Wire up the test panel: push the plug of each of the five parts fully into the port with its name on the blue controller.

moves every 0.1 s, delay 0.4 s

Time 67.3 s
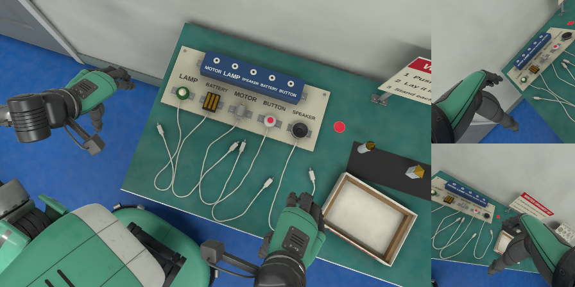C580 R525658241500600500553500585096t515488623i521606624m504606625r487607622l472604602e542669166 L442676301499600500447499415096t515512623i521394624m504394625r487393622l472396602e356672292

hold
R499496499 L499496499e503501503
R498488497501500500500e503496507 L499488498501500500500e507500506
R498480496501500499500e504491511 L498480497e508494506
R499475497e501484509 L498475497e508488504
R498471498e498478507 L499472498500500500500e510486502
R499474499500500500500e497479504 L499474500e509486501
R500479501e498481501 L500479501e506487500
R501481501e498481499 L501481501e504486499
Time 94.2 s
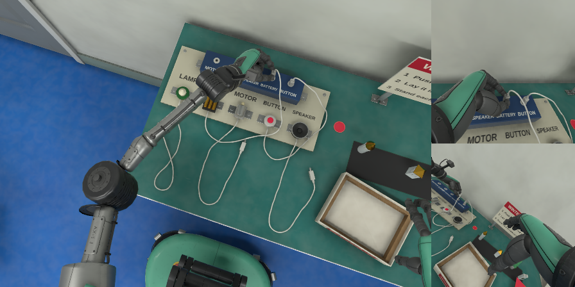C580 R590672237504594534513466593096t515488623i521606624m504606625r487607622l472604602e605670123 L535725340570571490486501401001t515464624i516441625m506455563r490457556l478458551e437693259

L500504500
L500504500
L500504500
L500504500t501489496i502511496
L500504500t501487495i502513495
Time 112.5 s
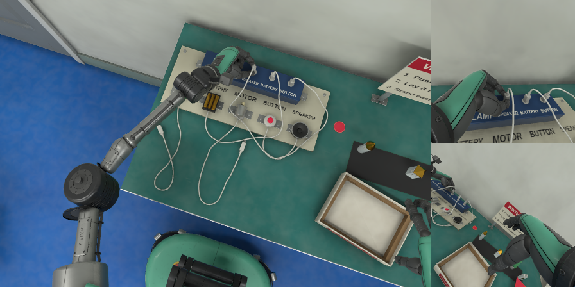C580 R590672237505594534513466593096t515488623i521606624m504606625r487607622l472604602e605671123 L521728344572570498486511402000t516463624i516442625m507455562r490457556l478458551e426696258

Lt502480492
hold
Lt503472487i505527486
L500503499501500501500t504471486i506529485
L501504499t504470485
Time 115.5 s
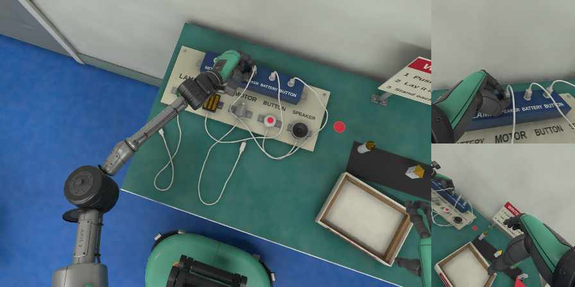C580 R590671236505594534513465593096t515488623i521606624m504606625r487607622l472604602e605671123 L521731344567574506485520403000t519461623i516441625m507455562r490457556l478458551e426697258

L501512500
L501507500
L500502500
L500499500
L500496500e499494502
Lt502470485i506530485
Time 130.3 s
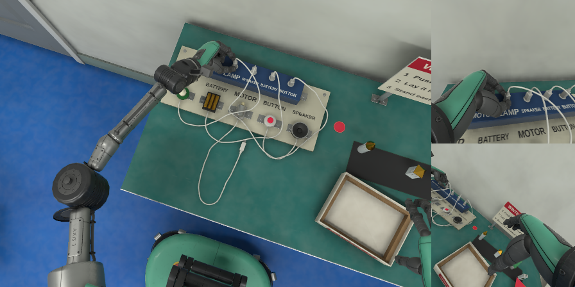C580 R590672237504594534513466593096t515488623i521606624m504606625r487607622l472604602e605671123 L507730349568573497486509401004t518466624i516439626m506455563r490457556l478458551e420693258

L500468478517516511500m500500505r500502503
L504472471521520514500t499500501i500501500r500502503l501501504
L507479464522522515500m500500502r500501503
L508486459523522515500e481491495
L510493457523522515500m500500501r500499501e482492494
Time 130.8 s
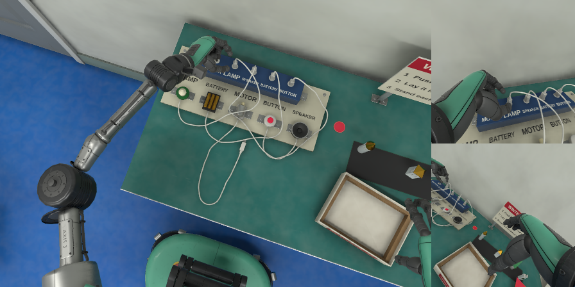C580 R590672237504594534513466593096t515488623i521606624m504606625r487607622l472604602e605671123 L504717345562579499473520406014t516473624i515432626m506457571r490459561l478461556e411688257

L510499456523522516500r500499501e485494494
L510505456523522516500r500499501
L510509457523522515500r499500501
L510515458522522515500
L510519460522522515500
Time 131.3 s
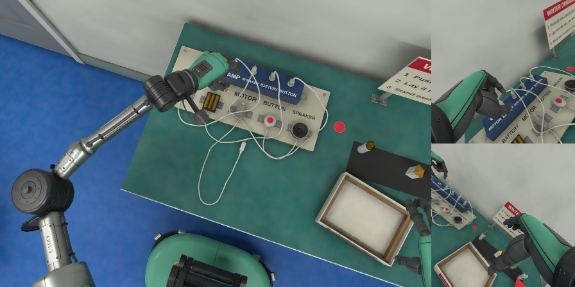C580 R590672237504594534513466593096t515488623i521606624m504606625r487607622l472604602e605671123 L507709325539591516432540439014t515473625i515432626m507457574r491460564l479461559e401684254

L509524463522522515500
L508527466522522515500
L506531471522521514500
L505534476521519513500e502503501
L504534482517516511500e504504501
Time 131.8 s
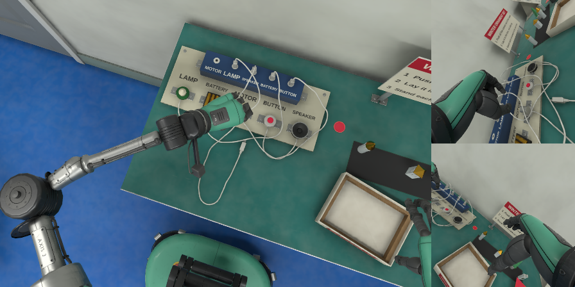C580 R590672237504594534513466593096t515488623i521606624m504606625r487607622l472604602e605671123 L512716303525587543406532490014t515473625i515432626m507457574r490460565l479461559e398684252

L502530488512512509500
L501522494507507505500
L500515497
L500507499
L500502500500500500500
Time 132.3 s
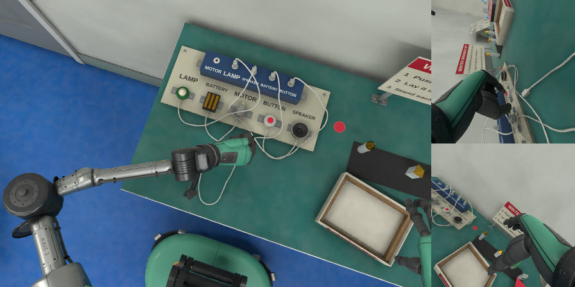C580 R590672237505594534513466593096t515488623i521606624m504606625r487607622l472604602e605670123 L515733291524573564405504531014t515473625i515432626m507457574r490460565l479461559e399687252

hold
hold
L500502500
L501506499
L501510499
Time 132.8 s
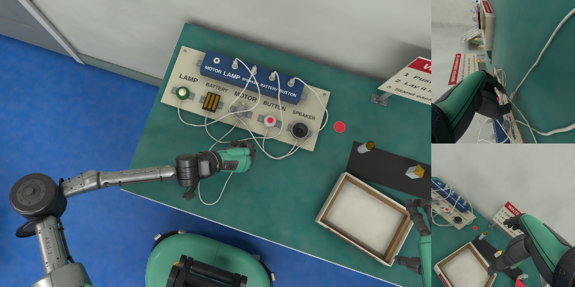C580 R590672237505594534513466593096t515488623i521606624m504606625r487607622l472604602e605670123 L515738290525570567406500535014t515473625i515432626m507457574r490460565l479461559e399689252

L501511499
L500509500
L500507500
hold
hold
hold
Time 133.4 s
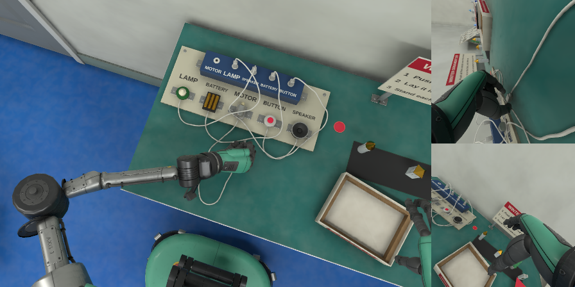C580 R590672237505594534513466593096t515488623i521606624m504606625r487607622l472604602e605670123 L515742290525571566406500535014t515473625i515432626m507457574r490460565l479461559e400691251

Lt501496500i500503500
L499501500t501494500i501505500
Lt501493500i501506500
Lt501493500i501507500
Lt501494499i501507499
Lt500494499i501508499
Lt500494499i501508499
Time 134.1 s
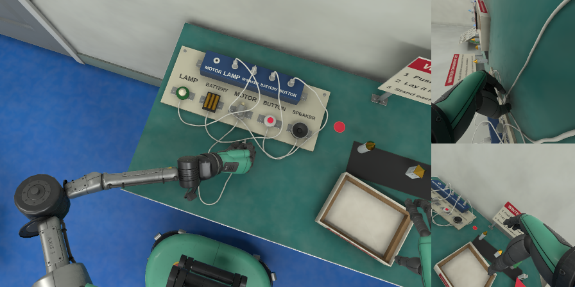C580 R590672237505594534513466593096t515488623i521606624m504606625r487607622l472604602e605670123 L516743290525570567406500535010t514470625i515434626m507457574r490460565l479461559e400692251

L499500501t500499500i501505500
L499497501t501493498i502510497m500500499
L498491501498498500500t502485494i503517493m500500497r500499497l500500498
L497479502495495497500t502484494r500500497l501500497
L496469503491492494500t501490496i501509496m500500497
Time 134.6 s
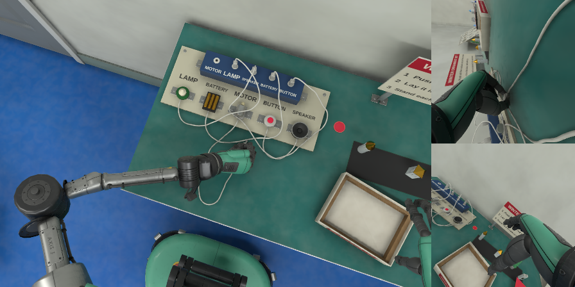C580 R590672237505594534513466593096t515488623i521606624m504606625r487607622l472604602e605670123 L516743289525570567406500535000t515464625i515439626m507457574r490460565l479461559e400692251

L494463508486487492500m500500497r500500497l501499497
L492460515481483489500m500500497
L491463521479482487500m500500497r500500497l500500498
L489467527478481487500m500500497r500499497l500500498
L488472533478480487500e498491501
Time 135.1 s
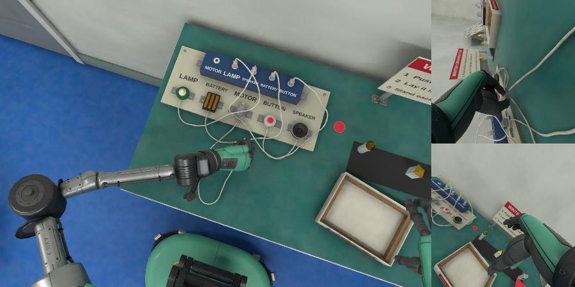C580 R590672237504594534513466593096t515488623i521606624m504606625r487607622l472604602e605670123 L514733291523576561404509526000t515463624i516441625m507457571r490460563l479461557e398688251

L487477536478479487500m500500497r500499498l500499498
L487481539477479487500
L486486541477479487500m500500497r500499498l500499498
L486490543478479486500
L486494544478479486500
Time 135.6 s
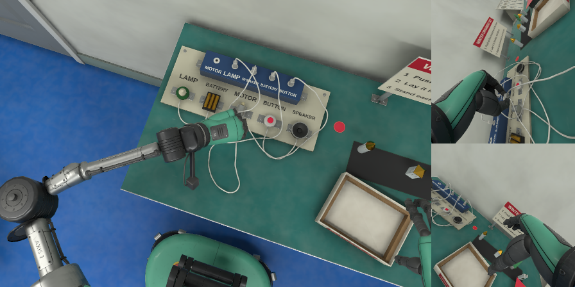C580 R590672237505594534513466593096t515488623i521606624m504606625r487607622l472604602e605671123 L508716304525590536408533482000t515463624i516441625m507456567r490459558l479460553e396683251

L486499543477479487500t502489497i502510497m500499499r500498499l500499499
L486503542478479487500t502487496i502513496
L487508542479479487500t502485495i502515495e517502508
L488513540479480487500t503483494i503518494e519502508
L490518536479481487500t503481493i504519492
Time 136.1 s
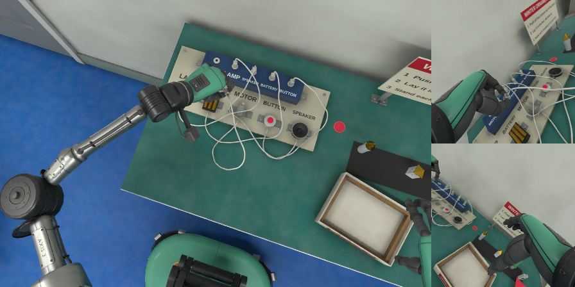C580 R590672237505594534513466593096t515488623i521606624m504606625r487607622l472604602e605671123 L501710325540591508434535434000t515463624i516441625m507456563r490458556l478459551e401685253

L492523532480482489500t503479492i504521491
L495524525484485491500t503479491
L497522518489488494500
L498518511494493497500
L499511505498497499500t505482493i499519492
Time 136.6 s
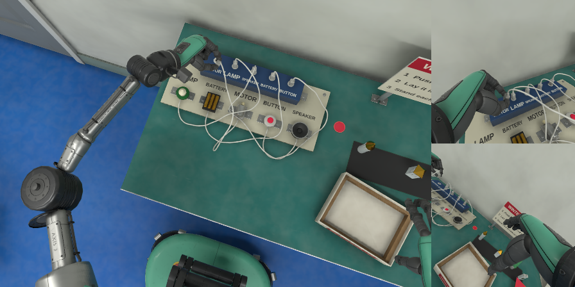C580 R590672237505594534513466593096t515488623i521606624m504606625r487607622l472604602e605671123 L496717346562578491471513405000t515463624i518442626m507455563r490457556l478458551e412687257

Lt505489496i498513495
L500501500t506492498i499509497m500499500
L500500500t504491497
Li501508497
Lt500490497
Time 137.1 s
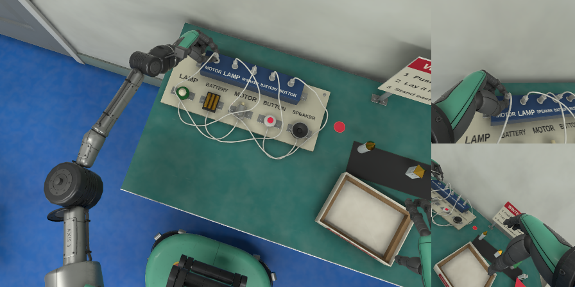C580 R590672237505594534513466593096t515488623i521606624m504606625r487607622l472604602e605671123 L495726353570571490486500401000t514463624i516442625m507455563r490457556l478458551e418690258

hold
hold
L500500499504500501500
L500503499510500502500
L499505499511500502500
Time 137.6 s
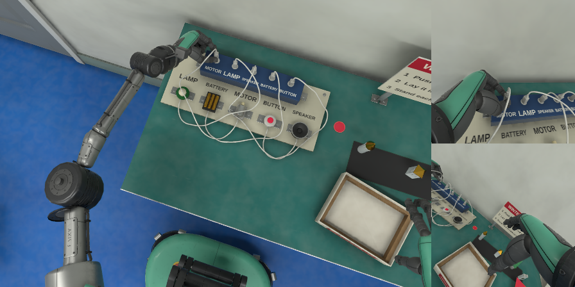C580 R590672237504594534513466593096t515488623i521606624m504606625r487607622l472604602e605671123 L495726353570571490486500401001t518463624i516441625m507455563r490457556l478458551e418690258

L500505498
L500504499502500500500
L501504500
L500503500t499491497i501510497
L500504500
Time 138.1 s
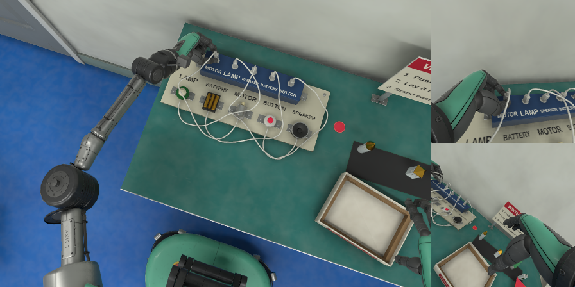C580 R590672237504594534513466593096t515488623i521606624m504606625r487607622l472604602e605671123 L494727353568573498486511402000t517463624i516441625m507455563r490457556l478458551e414692257

L500504500t499489496i502512496
Lt499487495i502514495
Lt499485494i503517494
Lt499483494i503519493
Lt500480492i504522491
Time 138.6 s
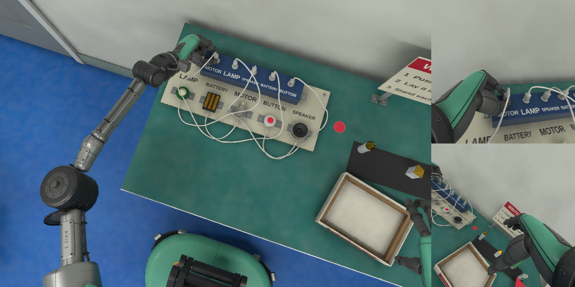C580 R590672237505594534513466593096t515488623i521606624m504606625r487607622l472604602e605671123 L495728353568573499486512402000t517463624i516441625m507455563r490457556l478458551e415693257

Lt501472487i506529486
L500504499501500501500t501470485i506531484
L501505499502500500500
L501505499502500500500
L501506499502501501500
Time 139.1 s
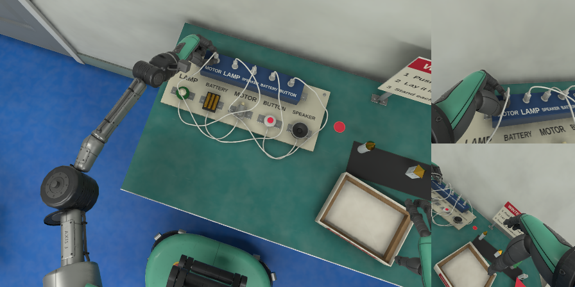C580 R590672237505594534513466593096t515488623i521606624m504606625r487607622l472604602e605671123 L495728353568573499486512402000t517462624i516441625m507455563r490457556l478458551e415693257

L501507499
L501508499501500500500
L500509500i506532483
L500510500
L500512500
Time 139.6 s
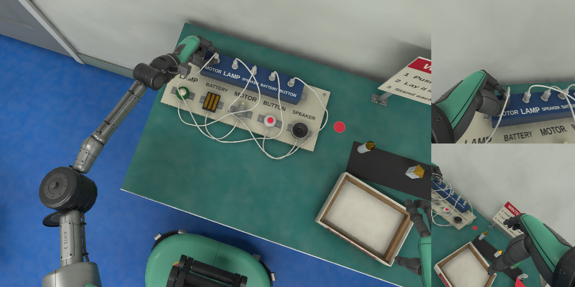C580 R590672237505594534513466593096t515488623i521606624m504606625r487607622l472604602e605671123 L495729353568573502485516402000t517461623i516441625m507455563r490457556l478458551e414694256

L501513500
L501514500
L501515500
L501516500500500502500
L502517500t501471486
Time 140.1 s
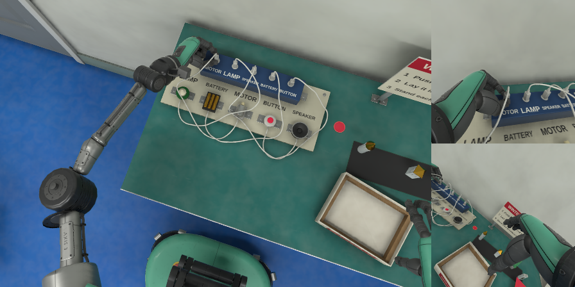C580 R590672237505594534513466593096t515488623i521606624m504606625r487607622l472604602e605671123 L495730353569572503486518403000t518461623i516441625m507455563r490457556l478458551e413695256

L502518499
hold
hold
L501512500
L501509500
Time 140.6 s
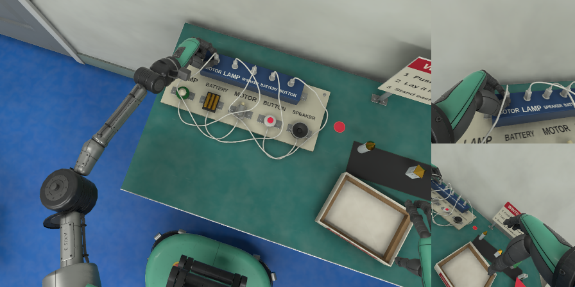C580 R590672237505594534513466593096t515488623i521606624m504606625r487607622l472604602e605671123 L495731353569572505486519403000t520461623i516441625m507455563r490457556l478458551e414695256

L500505500
L500501500
L500499500
L499497500
L499497500
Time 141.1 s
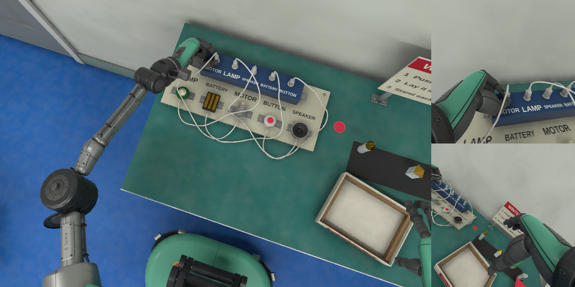C580 R590672237505594534513466593096t515488623i521606624m504606625r487607622l472604602e605671123 L495731353568573504486519403000t520461623i516441625m507455563r490457556l478458551e413695256

Lt499477490i505526488
Lt500476489
Lt500473487i506530485
Lt501471486
L499499500t499480491i504522490m499500502r500501502l500501501
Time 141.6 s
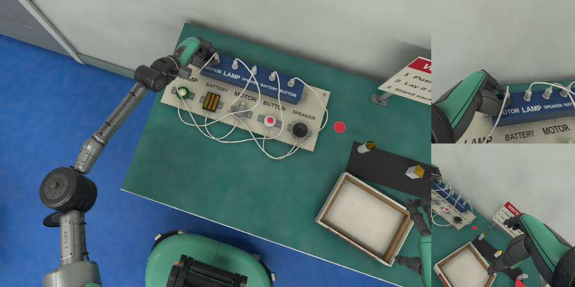C580 R590672237504594534513466593096t515488623i521606624m504606625r487607622l472604602e605671123 L495730353568574503485518403000t519462623i516441625m507455563r490457556l478458551e413694256

Lt498498498i501505497m499502507r500501504l501501503
L499499500t497510501i499493500m500501507r500503508l501502508
Lt496512501i497491500m500502508r500502505l501501505
L497498500t497512501i498491500r500501502e498496501
L496496499t499506500i499496500r500500502l500500502
L493491498m500499502
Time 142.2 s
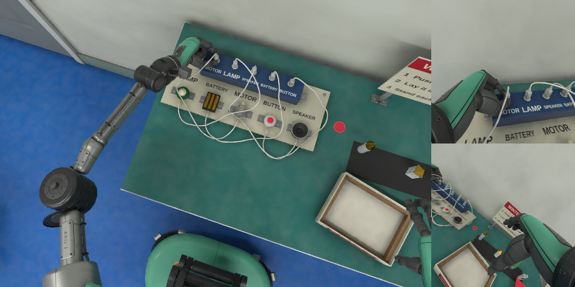C580 R590672237505594534513466593096t515488623i521606624m504606625r487607622l472604602e605671123 L495731353568573503485518403000t518463623i517440625m506456567r490458558l478459553e413694256

L490484497t500499500
L485474495i500501500r500500502l500500501
L482466492
L481459489
L481456488
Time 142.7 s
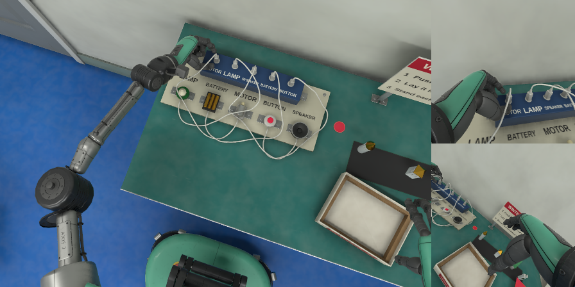C580 R590672237504594534513466593096t515488623i521606624m504606625r487607622l472604602e605671123 L492727353568573504486518403016t515475624i515432625m506457573r490460564l478460558e410692255

L483459489e480483493
L486466490e484485494
L490476493
L494485496
L497493498
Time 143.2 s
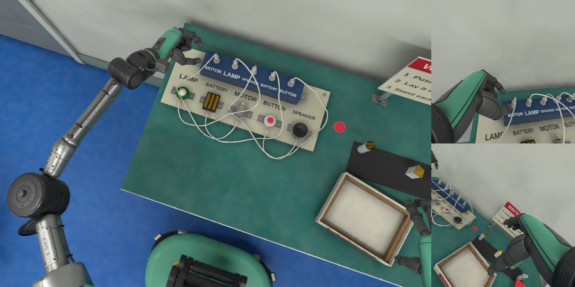C580 R590672237504594534513466593096t515488623i521606624m504606625r487607622l472604602e605671123 L482707348568573504486518403015t515474624i515433625m506456574r490460566l478460559e397684252

hold
L500500500
hold
hold
hold
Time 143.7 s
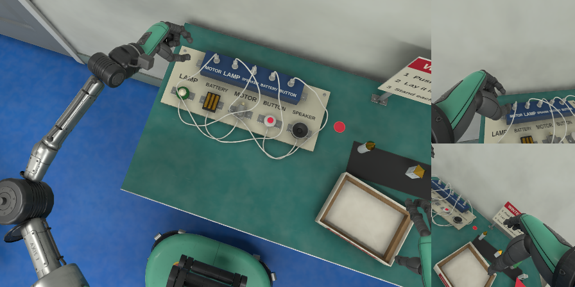C580 R590672237504594534513466593096t515488623i521606624m504606625r487607622l472604602e605671123 L479698345568574504486518403015t515474624i515433625m506456574r490460566l478460559e394681250

hold
hold
hold
hold
hold
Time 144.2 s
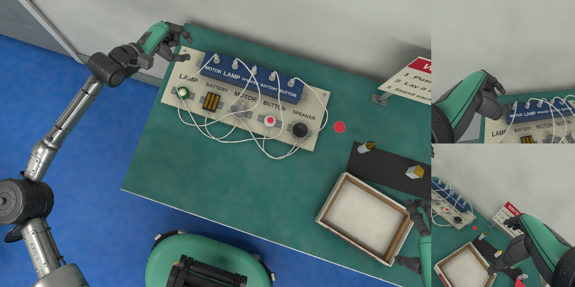C580 R590672237505594534513466593096t515488623i521606624m504606625r487607622l472604602e605671123 L479698345568573503485518403015t515474624i515433625m506456574r490460566l478460559e394681250

hold
hold
hold
hold
hold
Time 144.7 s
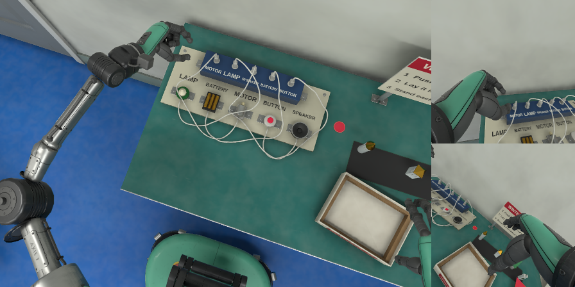C580 R590672237505594534513466593096t515488623i521606624m504606625r487607622l472604602e605671123 L479698345568573503485518403015t515474624i515433625m506456574r490460566l478460559e394681250

done
